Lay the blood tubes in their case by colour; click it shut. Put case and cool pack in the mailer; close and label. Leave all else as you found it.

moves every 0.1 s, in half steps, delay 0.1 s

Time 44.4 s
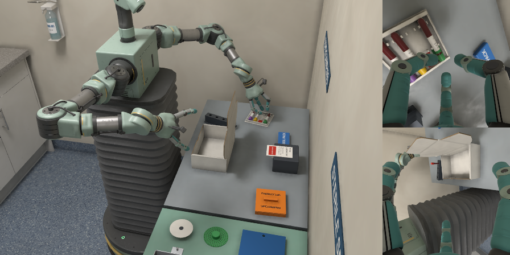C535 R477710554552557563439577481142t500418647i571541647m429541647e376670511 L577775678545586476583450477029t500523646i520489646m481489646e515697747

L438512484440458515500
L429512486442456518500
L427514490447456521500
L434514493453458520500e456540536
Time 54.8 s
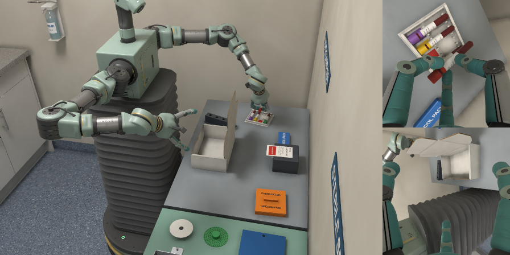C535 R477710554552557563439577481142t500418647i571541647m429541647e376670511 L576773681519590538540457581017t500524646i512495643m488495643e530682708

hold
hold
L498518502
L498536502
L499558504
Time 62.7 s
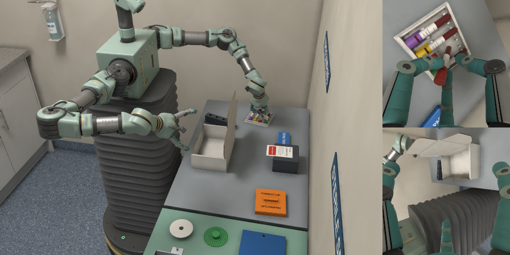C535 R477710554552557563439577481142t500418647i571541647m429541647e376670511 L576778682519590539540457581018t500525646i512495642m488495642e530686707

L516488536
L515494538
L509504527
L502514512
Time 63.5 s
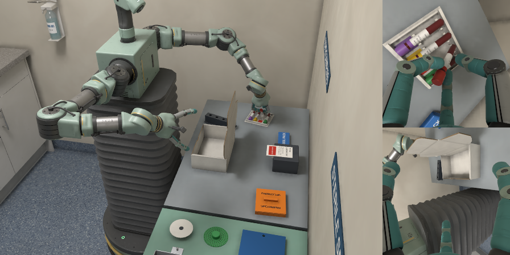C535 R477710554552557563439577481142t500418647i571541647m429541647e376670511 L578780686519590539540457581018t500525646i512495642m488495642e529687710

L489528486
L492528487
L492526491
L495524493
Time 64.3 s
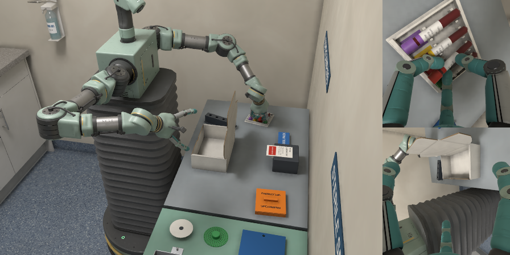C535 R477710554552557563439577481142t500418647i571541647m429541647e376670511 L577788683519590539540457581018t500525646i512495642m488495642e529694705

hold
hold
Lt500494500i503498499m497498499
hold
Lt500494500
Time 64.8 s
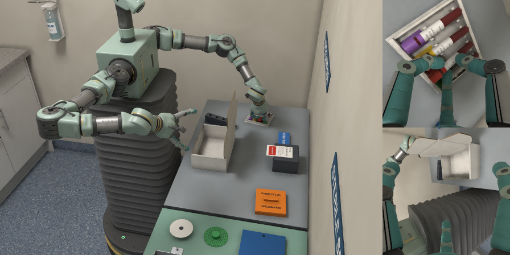C535 R477710554552557563439577481142t500418647i571541647m429541647e376670511 L577789683519590539540457581017t500524647i512495642m488495642e529694705

Lt500494500i503497499m497497499
Lt500494500i503497499
Lt500493500i503497500m496497500
Lt500492498i504497501m495497501
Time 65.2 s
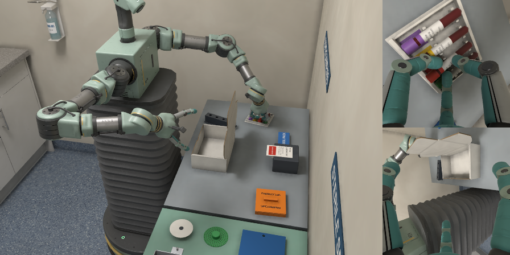C535 R477710554552557563439577481142t500418647i571541647m429541647e376670511 L577789683520590539540456581018t500519648i515493640m485493640e529694705

Lt500492497i503499502m497499502
Lt500495496m497499502
Lt500499497i502501502m498500502
Lt500502498m497500502
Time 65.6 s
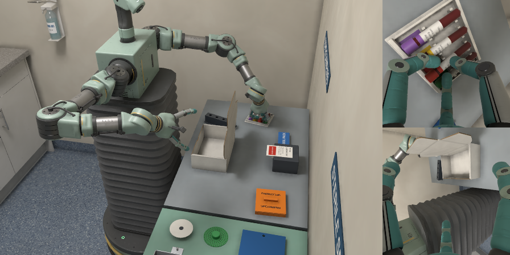C535 R477710554552557563439577481142t500418647i571541647m429541647e376670511 L577788683520590539539456581019t500514647i518492641m483492641e529694705

Lt500505499i502500502m496499502
Lt500505501i503498502m496497503
Lt500502502i503496502m495495503
L497502505t500505502i504494506m496494506
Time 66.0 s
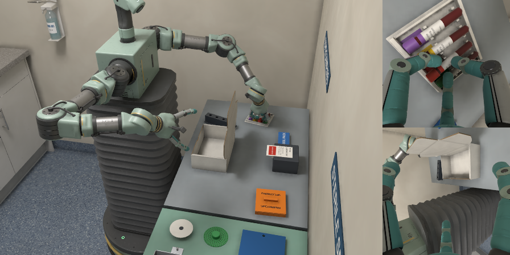C535 R477710554552557563439577481142t500418647i571541647m429541647e376670511 L577788683520590539540457581021t500518645i518494641m483494641e529694705

L497490505i503495505m497495505
L494476503t500503500i505494504m495494504
L483468493t500501500i503496503m497496503
L468464481i503497503m498497503
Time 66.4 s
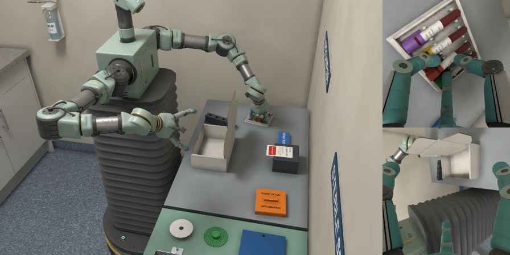C535 R477710554552557563439577481142t500418647i571541647m429541647e376670511 L577787683519590538540457581027t500523647i518491645m482491645e529693706

L454466467i500499501m500499501
L447476463i499500500m501500500
L454498467
L468518479m500501500
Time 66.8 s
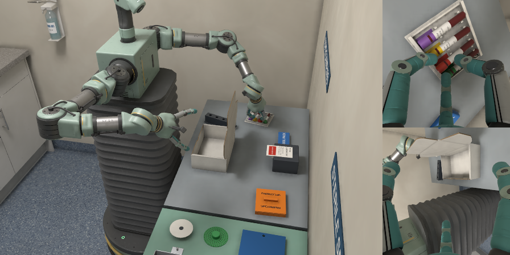C535 R477710554552557563439577481142t500418647i571541647m429541647e376670511 L571783679519590539540457581031t500523647i521488647m480488647e530689706

L483530493
L495526505
L502516514500500500500
L505504517
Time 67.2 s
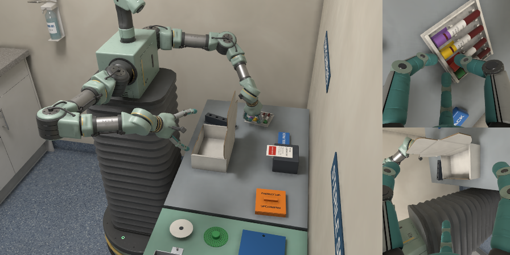C535 R477710554552557563439577481142t500418647i571541647m429541647e376670511 L568786676519590539540457581030t500523647i520488647m480489647e529691704

L505486515e501488504
L504468511e503472504
L504454510e503464508
L502450512
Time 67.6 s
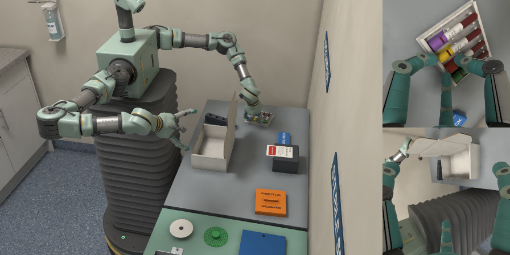C535 R477710554552557563439577481142t500418647i571541647m429541647e376670511 L568785678519590539540457581030t500523647i520488647m480489647e529690705

L502460510
hold
hold
hold
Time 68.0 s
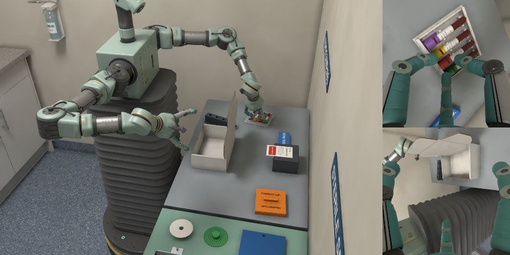C535 R477710554552557563439577481142t500418647i571541647m429541647e376670511 L569779679519590539540457581030t500523647i520488647m480489647e530685707

hold
L506478499501510504500t500504500i503498500m497498500
L515460493499520508500
L534440484501534516500i503499500
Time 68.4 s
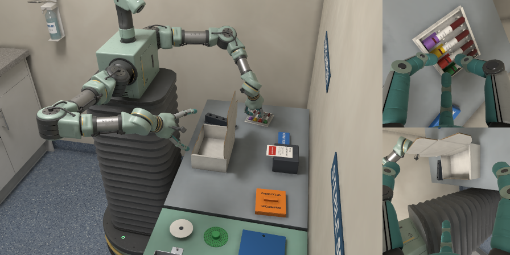C535 R477710554552557563439577481142t500418647i571541647m429541647e376670511 L569778679519590539542457580033t500525647i521487647m479488647e530685707

L549432477499544520500
L560434473500552522500
L565440475500554522500
L560450483500554522500
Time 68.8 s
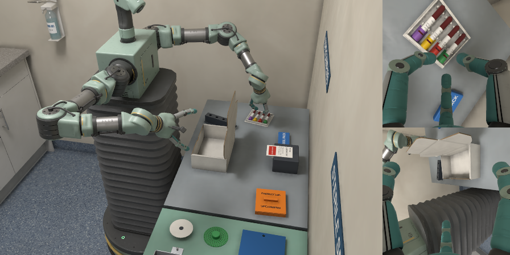C535 R477710554552557563439577481142t500418647i571541647m429541647e376670511 L577769675518592534563462568038t500527647i523487647m477487647e530679705

L553460491498550521500
L538470499499542518500
L525480504498532513500
L513488504
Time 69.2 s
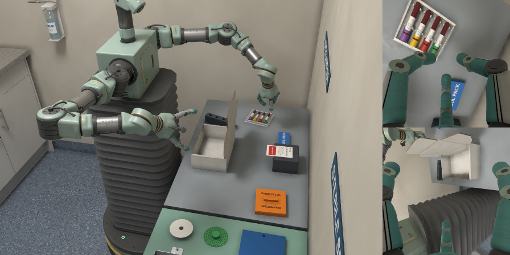C535 R477710554552557563439577481142t500418647i571541647m429541647e376670511 L585763673516594530582470550038t500527647i523487647m477487647e530677702

hold
hold
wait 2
B500500499
B501497492
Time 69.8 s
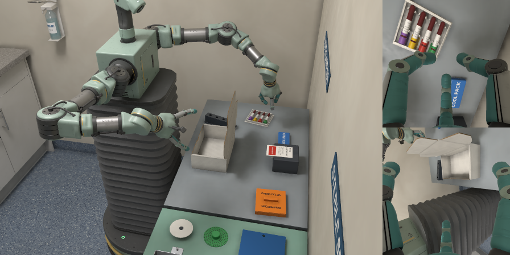C535 R477710554552557563439577481142t500418647i571541647m429541647e376670511 L586762674516595528585472545038t500527647i523487647m477487647e530677702

B501493477
B502487460
B503483445
L495494495 B503479435
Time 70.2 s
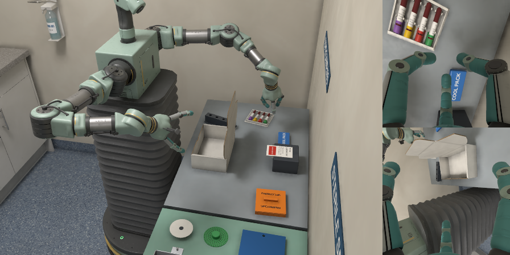C535 R472710549556558560438577484142t500418647i571541647m429541647e368670511 L587763662517595527587473540038t500527647i523487647m477487647e533677693

B503477427
B503476425
B503477427
B503479434
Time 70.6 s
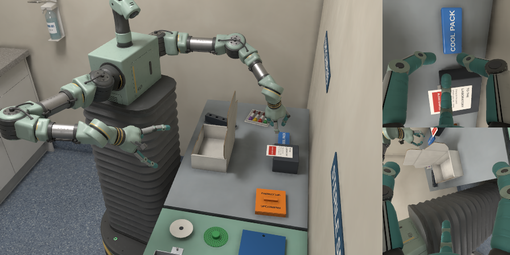C535 R446710527568557546436577498142t500418647i571541647m429541647e333670516 L584762613523595523594472520038t500527647i523487647m477487647e538677651

B503482444
B502487458
B501492474
B501497488
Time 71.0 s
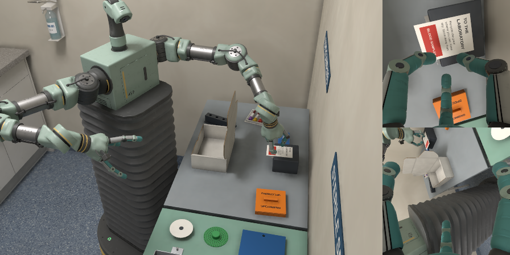C535 R427710518574557536437577508142t500418647i571541647m429541647e316670521 L575762582526594520596472506038t500527647i523487647m477487647e536677630

B503497487
B505493474
B508488456
B510484442
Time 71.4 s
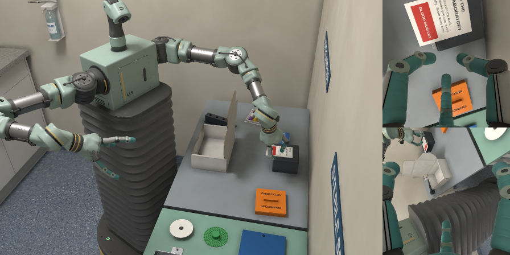C535 R423710517575558533437577510142t500418647i571541647m429541647e313670523 L574762575527595518596473502038t500527647i523487647m477487647e536677624

B512481432
B513479426
B513479425
B512480429
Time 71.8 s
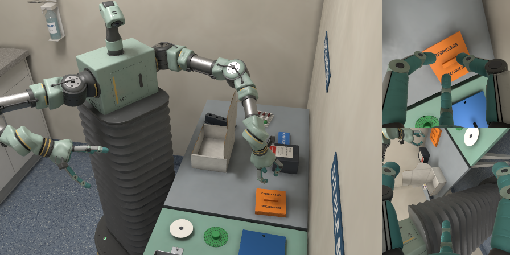C535 R400710507580557519440577521142t500418647i571541647m429541647e293670534 L559762536530595513595472485038t500527647i523487647m477487647e531677593

B511483436
B509486447
B507490461
B504494479
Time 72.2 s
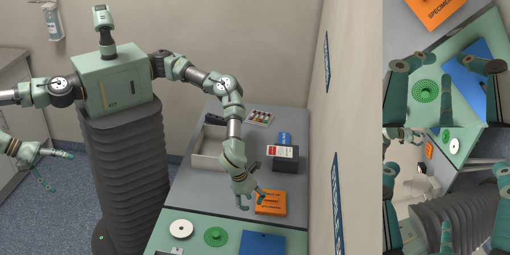C535 R376710502582557504445577532142t500418647i571541647m429541647e276670549 L538762503532595508590472468038t500527647i523487647m477487647e521677563

hold
hold
hold
hold
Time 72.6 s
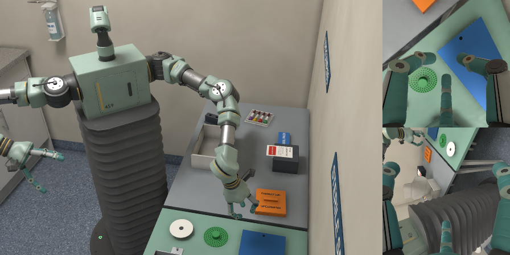C535 R371710502582557501446577534142t500418647i571541647m429541647e273670552 L533762496532595506589472464038t500527647i523487647m477487647e518677558

hold
hold
hold
hold
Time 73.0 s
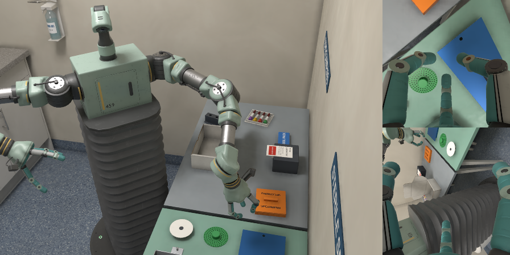C535 R371710502582557501446577534142t500418647i571541647m429541647e273670552 L533762496532595506589472464038t500527647i523487647m477487647e518677557

hold
L507494503502508502500
L512492500505516505500
L522488498508532509500
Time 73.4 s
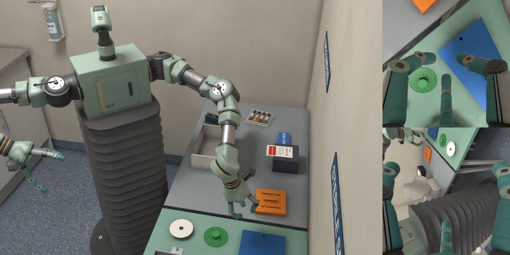C535 R371710502582557501446577534142t500418647i571541647m429541647e273670552 L533762497532595506589472464038t500527647i523487647m477487647e518677558

L531486503510544512500
L543486515513556516500
L552486528513564518500
L558490543514568520500
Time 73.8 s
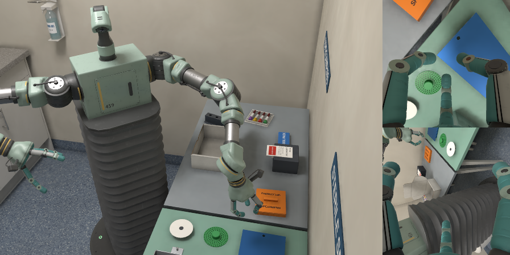C535 R371710502582557501446577534142t500418647i571541647m429541647e273670552 L537761496528596505581480446038t500527647i523487647m477487647e520677559

L558492555512570520500
L561496571511572518500
L563500580509572519500
L567504592509572519500
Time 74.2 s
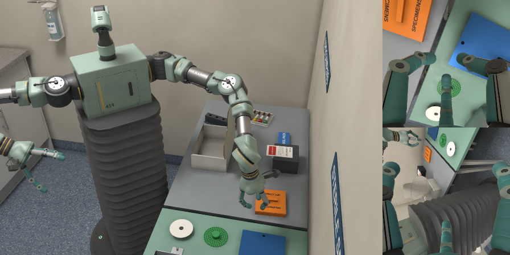C535 R371710502582557501446577534142t500418647i571541647m429541647e273670552 L545760503519598504558492419038t500527647i523487647m477487647e527676567

L568510600507572519500
L567516606505572519500
L566524610503572518500
L559536603501568518500
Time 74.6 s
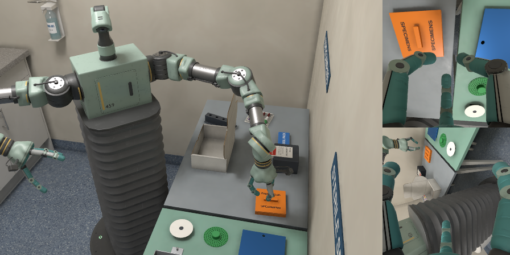C535 R371710502582557501446577534142t500418647i571541647m429541647e273670552 L555761517511599502524500403038t500527647i523487647m477487647e537675580

L550546591501562516500
L536548565500548512500
L523544541499536508500
L510530521
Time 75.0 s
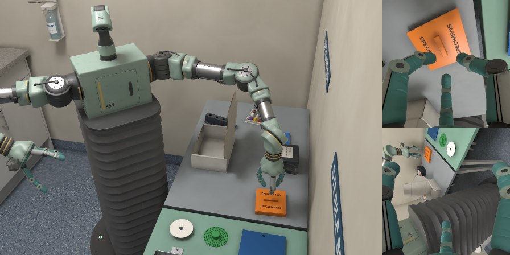C535 R371710502582557501446577534142t500418647i571541647m429541647e273670552 L563767531502600501491501400038t500527647i523487647m477487647e543679593

L504516510498510502500
hold
hold
hold
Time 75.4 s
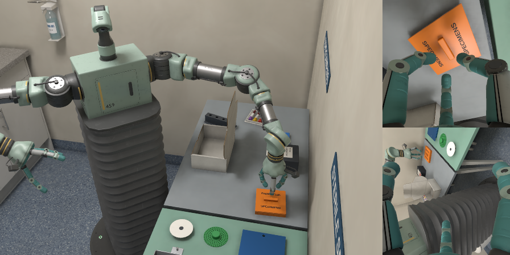C535 R371710502582557501446577534142t500418647i571541647m429541647e273670552 L564772534500600500482500402038t500527647i523487647m477487647e543682594

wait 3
L498496500
hold
hold
L499516504
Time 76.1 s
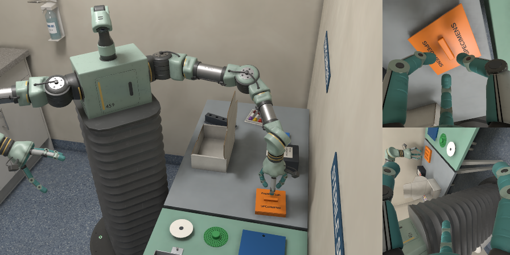C535 R371710502582557501446577534142t500418647i571541647m429541647e273670552 L564772534500600500482500402038t500527647i523487647m477487647e543682594

L499534506
L499556508
L501564508
L501560508
